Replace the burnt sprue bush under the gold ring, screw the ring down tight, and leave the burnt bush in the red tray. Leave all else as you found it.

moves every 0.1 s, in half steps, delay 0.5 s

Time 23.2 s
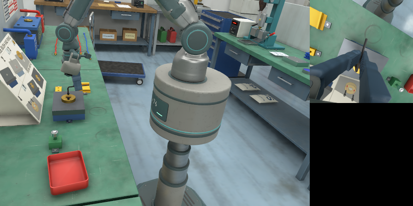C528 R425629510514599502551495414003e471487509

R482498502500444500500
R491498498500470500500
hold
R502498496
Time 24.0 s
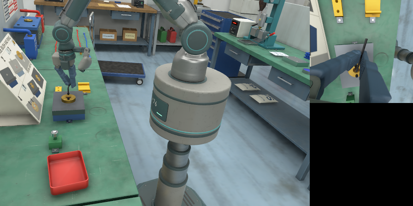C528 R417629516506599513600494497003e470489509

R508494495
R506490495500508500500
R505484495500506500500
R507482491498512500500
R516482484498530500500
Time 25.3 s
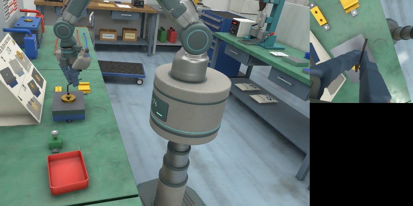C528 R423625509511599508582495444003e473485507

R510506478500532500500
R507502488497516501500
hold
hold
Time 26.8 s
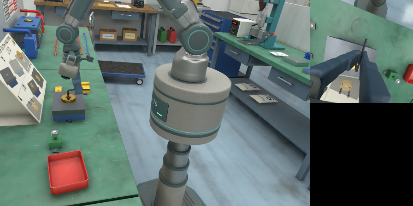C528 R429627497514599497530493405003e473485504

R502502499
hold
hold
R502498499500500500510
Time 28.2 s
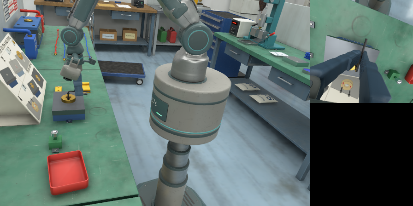C528 R430628498501600500529499404007e477482503

R485498508
hold
hold
hold
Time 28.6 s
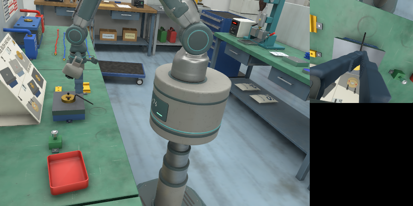C528 R426629505500600500528500404000e475483508

hold
R508498500496498499511
R518498501490494497500
R532500503480488497500
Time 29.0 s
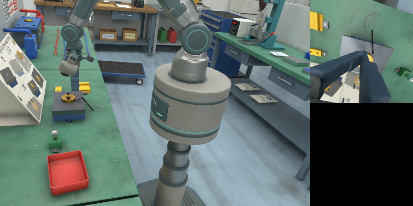C528 R423629507500600500527500404000e474484509

R541500503474484497500
R545502502471482498500
R546504501471482500500
R544510501471482506500
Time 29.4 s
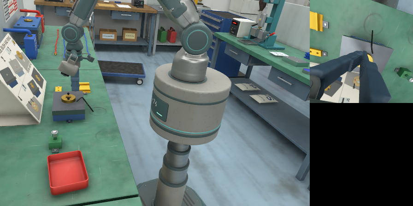C528 R424629507501600498528498404000e474484510

R539514502474484511500
R535516503476486516500
R532518500479488519500
R526522498485490520500
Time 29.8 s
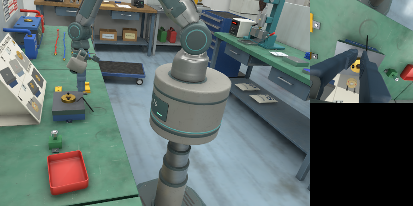C528 R430629508504599483537483408011e475483515

R518524497489492522500
R510526495494492523500
R508528494496494524500
R505524493499496519500
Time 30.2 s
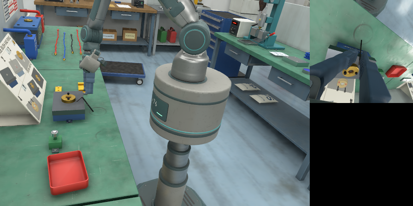C528 R438632508500594465548470418011e475485524

R502520494499498513500
R502514494501498509500
R502508496
hold
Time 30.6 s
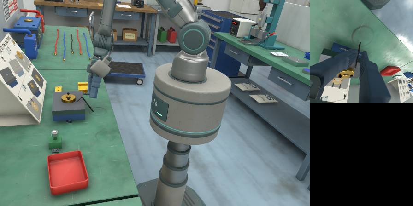C528 R442639508487589457559472424011e472490530

hold
hold
hold
hold
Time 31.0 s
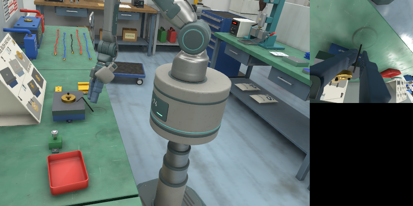C528 R442643507480588456562477425011e469493531

R500506496496504500500
R499514493494506499500
R498522488
R497522486
R497520486
R498518489
R498512493
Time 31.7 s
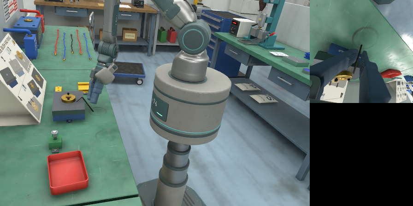C528 R441644506480587455561475425011e468495532

R500508496
R500504500
hold
hold
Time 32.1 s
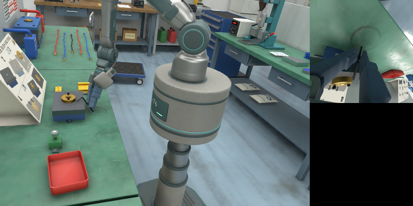C528 R440648504480587454560474424011e465499531

hold
R503498499500502500489
hold
hold
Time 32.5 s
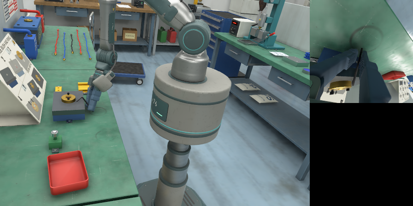C528 R439651503480587454560474424011e463501531

hold
hold
hold
hold
hold
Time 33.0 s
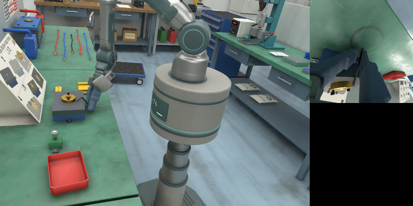C528 R439651503479587454560474424006e463501531

R503492499
R504488499
R506480500
R508476501496498499500
R508468496491498495500
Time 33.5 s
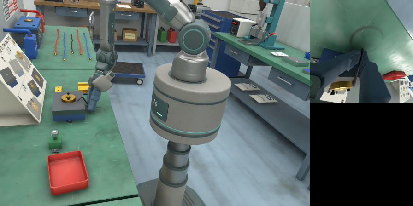C528 R439651503479587454560474424004e463501531

R506466494485496488500
R505464491482496484500
R507466492482496478500
R506466493487494472500
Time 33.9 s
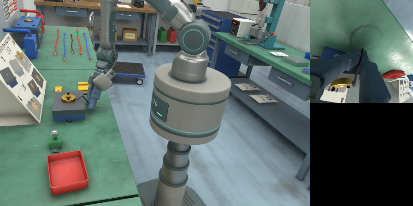C528 R440648503479587454560474424004e464499530

R503466495493492466500
R500466498502490460500
R502468502509490457500
R501470506514490456500
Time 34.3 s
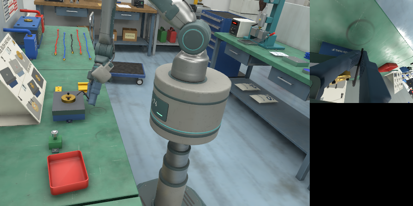C528 R441642502488583445558461429004e467496532

R499470506518490457500
R495470503531494460500
R494472498543496466500
R492474493555498471500
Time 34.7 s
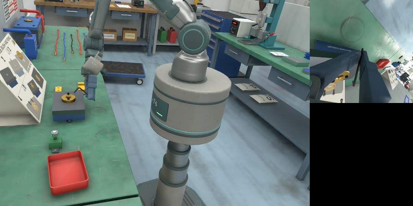C528 R441634502516581444549444433003e467495530

R490476492561498475500
R490478492560498480500
R492484493557500484500
R496492494548502490500
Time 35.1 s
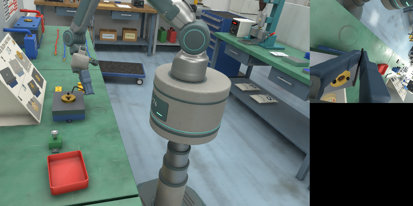C528 R440629503541583462536447423004e465496521

R498498493540502495500
R500500494527500501500
R502502494516500501500
hold
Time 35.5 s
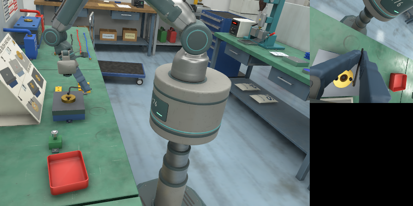C528 R437625502554584497530477407003e463497506

R502500499502500501500
hold
hold
hold
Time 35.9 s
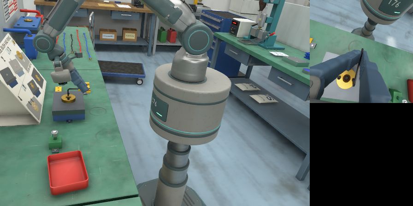C528 R436625500556582515529497404003e462500499

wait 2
R504500499504500501500
R504504499508500502500
R504506499
R502506499
R502506499
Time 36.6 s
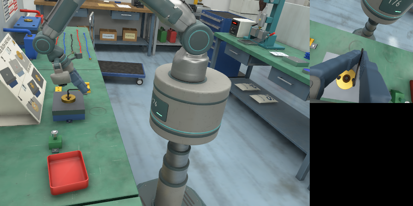C528 R436625500555582515529498404003e462500499

R502504499
R502502499
R502502501
hold
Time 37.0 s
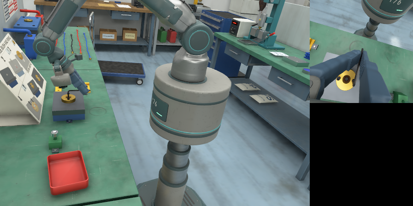C528 R437627500555582518529502404003e461501498

hold
hold
R502498501500500500510
R502498501500500500506
